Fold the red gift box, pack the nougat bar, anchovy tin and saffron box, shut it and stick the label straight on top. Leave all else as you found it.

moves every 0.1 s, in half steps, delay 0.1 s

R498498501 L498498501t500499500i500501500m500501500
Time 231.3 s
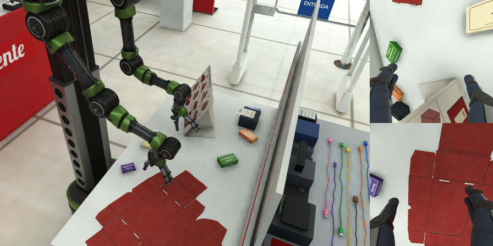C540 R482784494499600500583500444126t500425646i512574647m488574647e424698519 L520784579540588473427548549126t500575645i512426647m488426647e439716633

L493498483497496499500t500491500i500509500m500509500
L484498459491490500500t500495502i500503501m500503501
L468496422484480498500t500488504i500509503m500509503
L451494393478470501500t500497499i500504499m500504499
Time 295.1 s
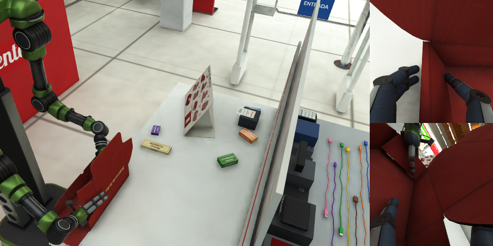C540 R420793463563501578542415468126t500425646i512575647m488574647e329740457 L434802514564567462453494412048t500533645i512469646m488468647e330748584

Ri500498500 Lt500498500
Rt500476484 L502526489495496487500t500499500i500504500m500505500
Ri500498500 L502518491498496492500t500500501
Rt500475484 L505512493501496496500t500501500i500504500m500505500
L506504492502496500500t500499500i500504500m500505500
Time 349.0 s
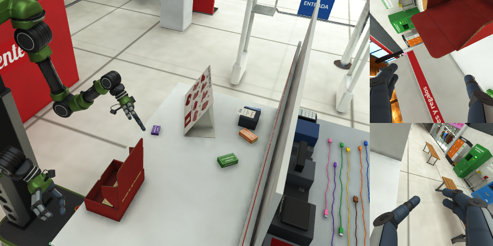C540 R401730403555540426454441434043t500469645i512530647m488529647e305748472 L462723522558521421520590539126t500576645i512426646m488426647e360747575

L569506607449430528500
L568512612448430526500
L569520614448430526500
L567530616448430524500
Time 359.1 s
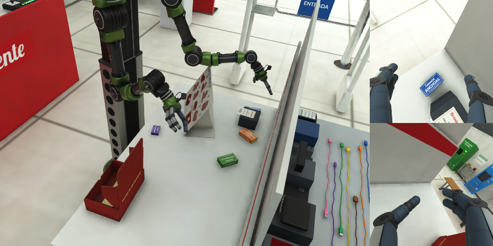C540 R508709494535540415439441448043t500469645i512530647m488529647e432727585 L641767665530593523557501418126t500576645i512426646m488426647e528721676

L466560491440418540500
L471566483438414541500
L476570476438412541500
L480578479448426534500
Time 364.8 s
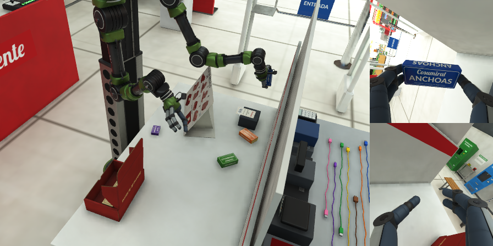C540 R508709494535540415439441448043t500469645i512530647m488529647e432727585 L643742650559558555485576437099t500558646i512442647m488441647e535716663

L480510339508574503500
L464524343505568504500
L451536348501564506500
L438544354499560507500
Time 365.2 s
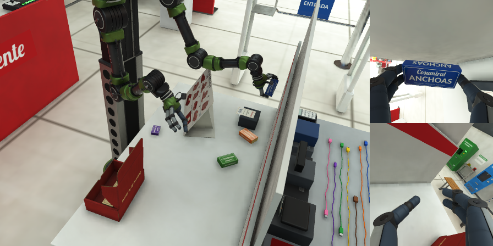C540 R508709494535540415438441448043t500469645i512530647m488529647e432727585 L640744624575558531461578450099t500558646i512442647m488441647e531716658

L435546369498554510500
L438542393500546509500
L452532424499532507500
L469518457
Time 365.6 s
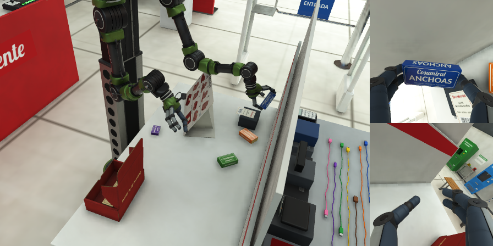C540 R508709494535540415438441448043t500469645i512530647m488529647e432727585 L631751605578561511446575463099t500558646i512442647m488441647e527718655

hold
hold
hold
hold
B500498500
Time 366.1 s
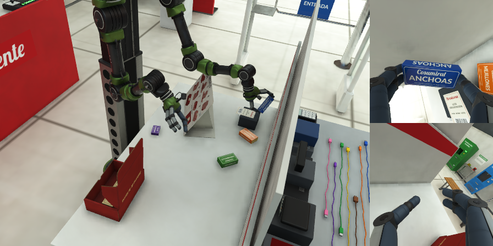C540 R508709494535540415439441448043t500469645i512530647m488529647e432727585 L629753602578562508444575464099t500558646i512442647m488441647e526718655

B498494501
B496488503
B494481505
B492474506
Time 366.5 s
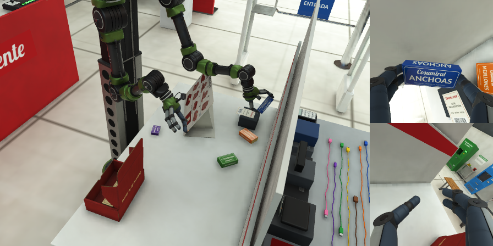C540 R507709493535540415439441447043t500469645i512530647m488529647e428727582 L627753602578562508444574463099t500558646i512442647m488441647e523718653

B490467508
B488461509
B487456511
B485451512
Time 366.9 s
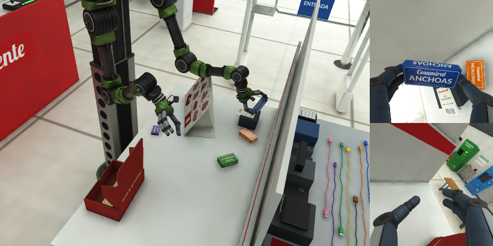C540 R497709485537540416440441446043t500469645i512530647m488529647e417727573 L615753597578562510445575462099t500558646i512442647m488441647e509718646

B484446513
B482441514
B481438515
B480434516
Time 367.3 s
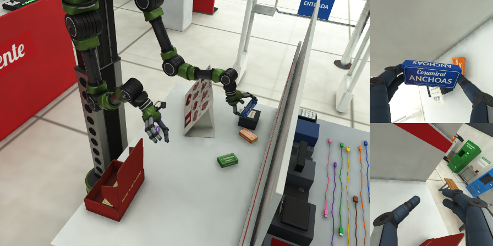C540 R485709474540540417442441444043t500469645i512530647m488529647e400727557 L598753590577562513447575460099t500558646i512442647m488441647e489718634

B480431516
B479429516
B479428517
B479428518
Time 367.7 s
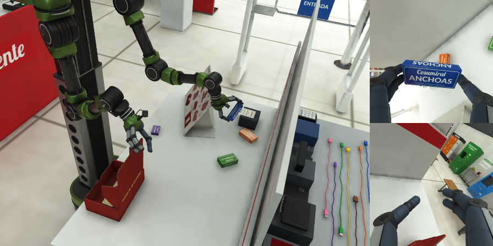C540 R468709458544540419445441441043t500469645i512530647m488529647e380727537 L576753579576562517449575458099t500558646i512442647m488441647e466718618

B479427518
B478428517
B478429517
B479431516
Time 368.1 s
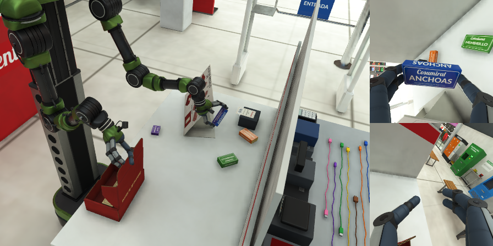C540 R453709441548540422448441438043t500469645i512530647m488529647e361727516 L555753568576562521451575455099t500558646i512442647m488441647e442718601

B480433516
B481436515
B482440514
B484445513
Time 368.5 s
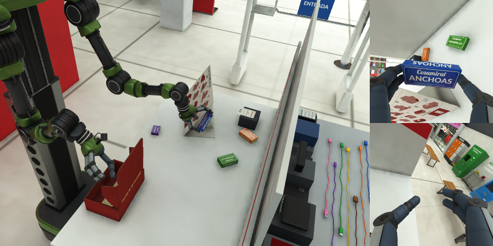C540 R439709424552540424451441436043t500469645i512530647m488529647e344727496 L535752556575562524453575453099t500558646i512442647m488441647e422718584

B485449512
B486454511
B488460510
L499498504 B490466509
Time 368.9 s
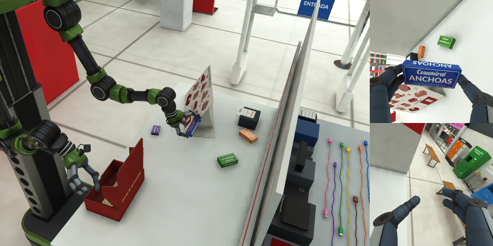C540 R429709411554540426453441434043t500469645i512530647m488529647e333727481 L521752546574562527455575452099t500558646i512442647m488441647e407718572

B491472507
B493478505
B496485503
B498492502
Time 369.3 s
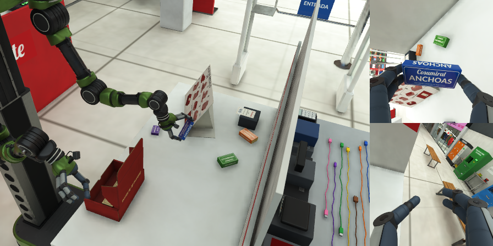C540 R424709405556540427454441433043t500469645i512530647m488529647e327727473 L513752541573562528456575451099t500558646i512442647m488441647e401718565

hold
hold
hold
hold
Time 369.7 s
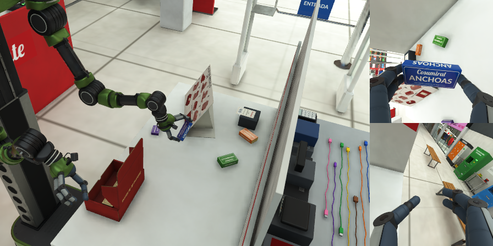C540 R424709404556540427454441433043t500469645i512530647m488529647e327727473 L513753541573562528456575451099t500558646i512442647m488441647e400718565

hold
hold
hold
hold
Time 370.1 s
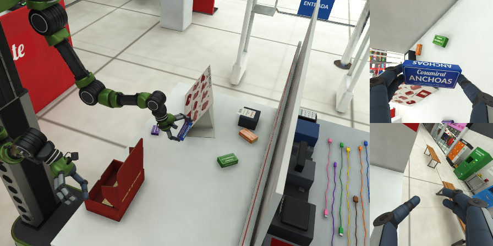C540 R424709404556540427454441433043t500469645i512530647m488529647e327727473 L513752541573562528456575451099t500558646i512442647m488441647e400718565

hold
L506476489509508492500
L515448472519518486500
L520412449535530474500
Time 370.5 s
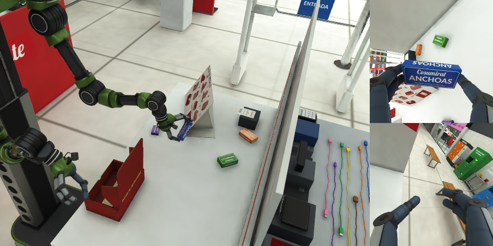C540 R424709404556540427454441433043t500469645i512530647m488529647e327727473 L513751540575560528456576453099t500558646i512442647m488441647e400718564

L520386430546538468500
L510372414556544464500
L496368405560546465500
L478372398564546466500
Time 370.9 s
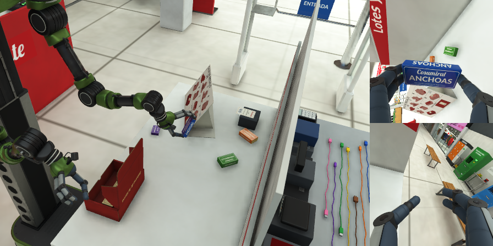C540 R424709404556540427454441433043t500469645i512530647m488529647e327727473 L517734529588540523463591482099t500558646i512442647m488441647e400716558

L461378396567546467500
L441388394567546469500
L424398394569546471500
L404412396570544475500
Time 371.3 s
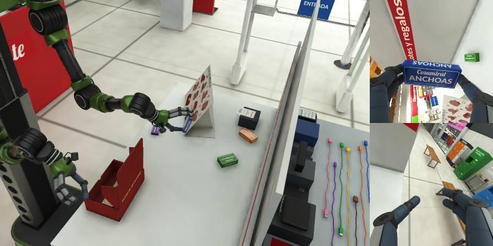C540 R424709404556540427454441433043t500469645i512530647m488529647e327727473 L511715512598518509480595524099t500558646i512442647m488441647e395717553

L389426401573542478500
L372444411574540482500
L362458419576538484500
L350478432577538488500
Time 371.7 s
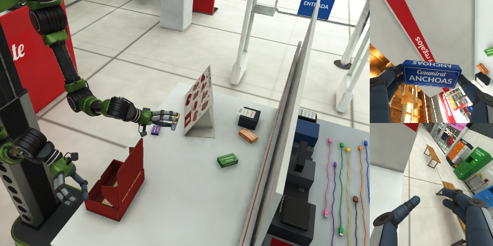C540 R424709404556540427454441433043t500469645i512530647m488529647e327727473 L494703496599507490501579562099t500558646i512442647m488441647e385720551

L345492445578536492500
L340512461579534495500
L340528477580532501500
L341548493581532505500
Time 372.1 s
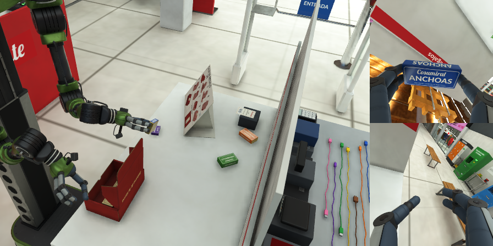C540 R424709404556540427454441433043t500469645i512530647m488529647e327727473 L470702486596511474519546587099t500558646i512442647m488441647e373724556

L348564506580530511500
L358582516578530518500
L370596524575528525500
L383612527572528532500
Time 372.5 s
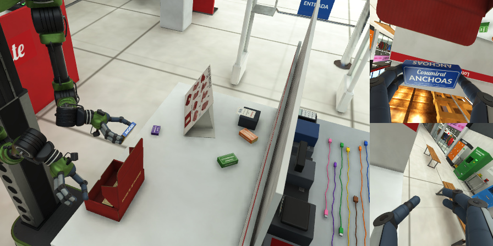C540 R424709404556540427454441433043t500469645i512530647m488529647e327727473 L446713486589530467533507594099t500558646i512442647m488441647e365726566

L397626526567526537500
L416638518561522544500
L432648508554518552500
L450654494544510560500
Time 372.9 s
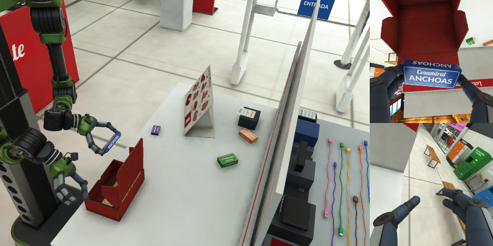C540 R424709404556540427454441433043t500469645i512530647m488529647e327727473 L430733490576558471547482587099t500558646i512442647m488441647e363727572

L467656480535504566500
L491656467524492573500
L516652460512480575500
L545646470503462573500
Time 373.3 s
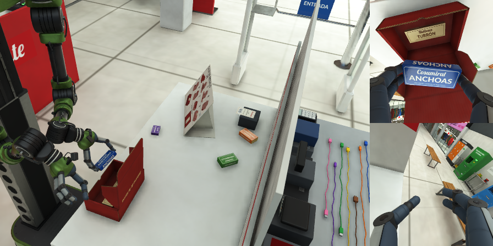C540 R424709404556540427454441433043t500469645i512530647m488529647e327727473 L424759487550585484554484583099t500558646i512442647m488441647e366726561

L563638489500450566500
L554628503498458547500
L532618507
L511610506
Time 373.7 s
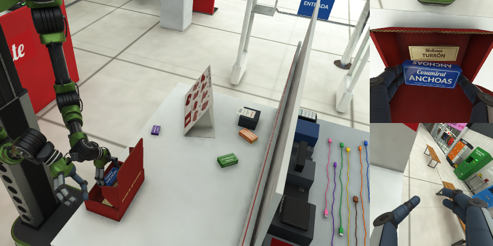C540 R424709404556540427454441433043t500469645i512530647m488529647e327727473 L432782484521597493537499593099t500558646i512442647m488441647e377721549

L501600504
L497584503
L498566502
L498542502
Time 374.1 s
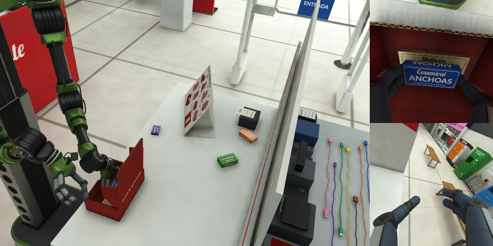C540 R424709404556540427454441433043t500469645i512530647m488529647e327727473 L433797484519598493534500594099t500558646i512442647m488441647e379719545

hold
hold
L498500502
hold
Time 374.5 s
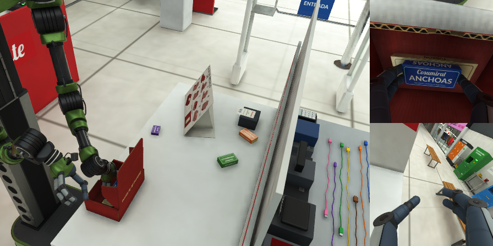C540 R424709404556540427454441433043t500469645i512530647m488529647e327727473 L433802484519598493534500594099t500558646i512442647m488441647e379719545

hold
Lt500487501i500511501m500511501
Lt500501500i500500501m500500501
Lt500501500i500498500m500498500
Lt500502500i500497500m500497500
Lt500503500i500497500m500497500
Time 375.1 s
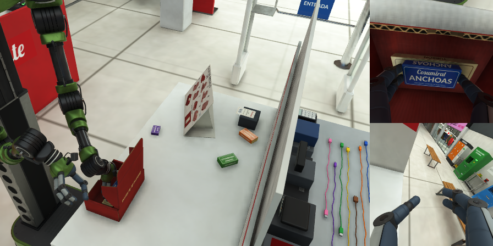C540 R424709404556540427454441433043t500469645i512530647m488529647e327727473 L433802484519598493534500594104t500560646i512439647m488439647e379719545

Lt500509500i500492500m500492500
Lt500510500
Lt500507500
hold
hold
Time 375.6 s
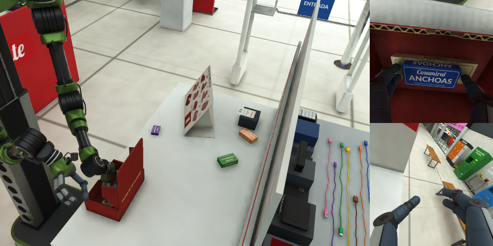C540 R424709404556540427454441433043t500469645i512530647m488529647e327727473 L433802484519598493534500594122t500570646i512431647m488431647e379719545

hold
Lm500500499
L498482502
L498452502
L498424502
L498406502
L486394503504510491500
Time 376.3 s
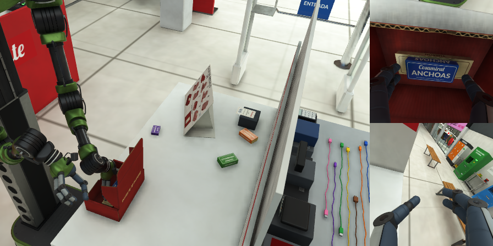C540 R424709404556540427454441433043t500469645i512530647m488529647e327727473 L433794484519598492534500594122t500570646i512431647m488431646e378720547

L466382503509526474500
L447388530518540461500
L438410575529546461500
L446438622538542467500
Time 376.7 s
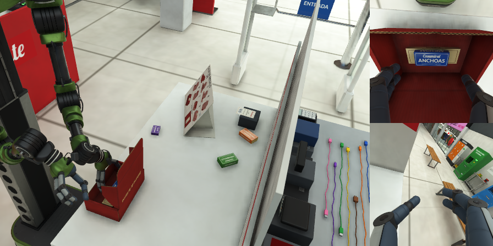C540 R424709404556540427454441433043t500469645i512530647m488529647e327727473 L428777486531595494547490588122t500570646i512431647m488431646e370724556

L463462651542534475500
L483476667543524483500
L496482671543514489500
L508486672542506495500
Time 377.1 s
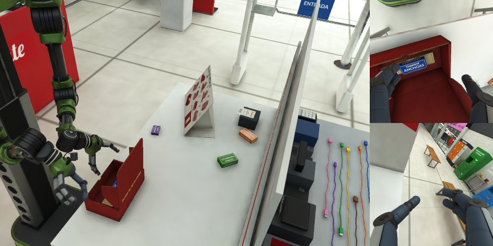C540 R424709404556540427454441433043t500469645i512530647m488529647e327727473 L423770508543590507559466573122t500570646i512431647m488431646e362728576

L514488671539500500500
L520490670536494507500
L524494669533488511500
L530500669526480515500
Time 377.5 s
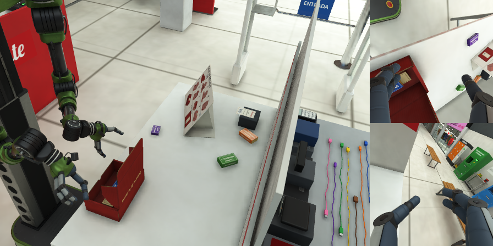C540 R424709404556540427454441433043t500469645i512530647m488529647e327727473 L425768535542587525560453565122t500570646i512431647m488431646e356727590

L536508668520472518500
L545518664509464521500
L556530658497458523500
L571540650484452520500
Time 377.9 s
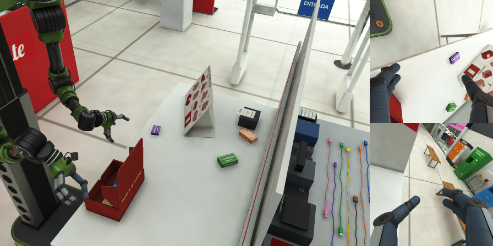C540 R424709404556540427454441433043t500469645i512530647m488529647e327727473 L431770562527588538555453569122t500570646i512431647m488431646e349726593

L587548641472450514500
L604552631462450506500
L616552622456454497500
L627550614454458487500
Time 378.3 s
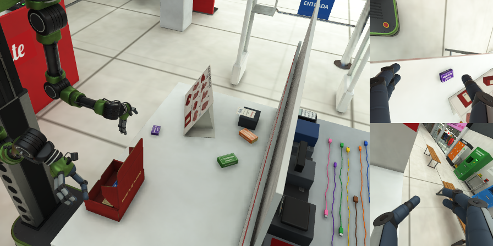C540 R424709404556540427454441433043t500469645i512530647m488529647e327727472 L445778583510595529538469587122t500570646i512431647m488431646e354727583

L633546605453462481500
L629540585454470477500
L615534561460478478500
L588526536470488482500
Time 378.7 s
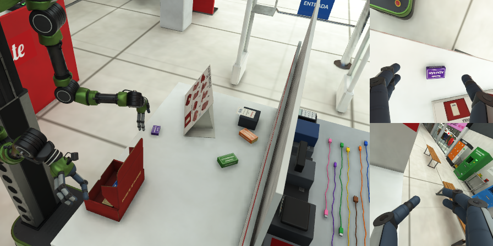C540 R424709404556540427454441433043t500469645i512530647m488529647e327727473 L465785598514599507518491598122t500570646i512431647m488431646e369727580

L553514519
hold
L509500502497498497500
hold
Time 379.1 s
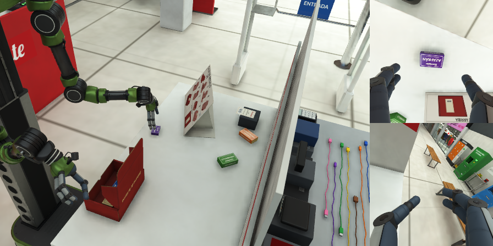C540 R424709405556540427454441433043t500469645i512530647m488529647e327727473 L474788601520598497514500599122t500570646i512431647m488431646e374727581

hold
L506544499500498498500t500496500i500503500m500505500
L512588499500496500500t500489500i500511500m500513500
L510612500t500489500
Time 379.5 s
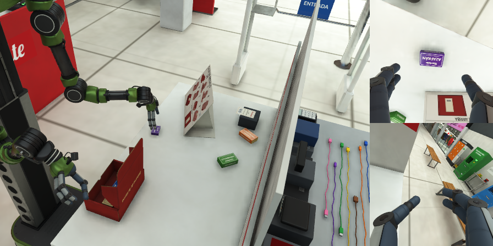C540 R424709404556540427454441433043t500469645i512530647m488529647e327727473 L475791601520598497513500599118t500568646i512433647m488434647e376726581

L508600500t500489499i500510499m500512500
L502566500t500489499i500510499m500512500
L498534500t500489500i500511500m500513500
Lt500488500i500512500m500512500
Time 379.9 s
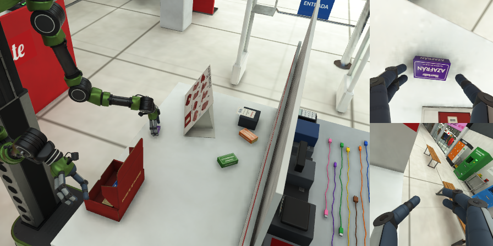C540 R424709404556540427454441433043t500469645i512530647m488529647e327727473 L476806601520598498512500599088t500553645i512447646m488449646e381726581

Lt500487500i500513500m500511500
Lt500495500i500510500m500505500
Lt500495500i500505500m500504500
Lt500495500
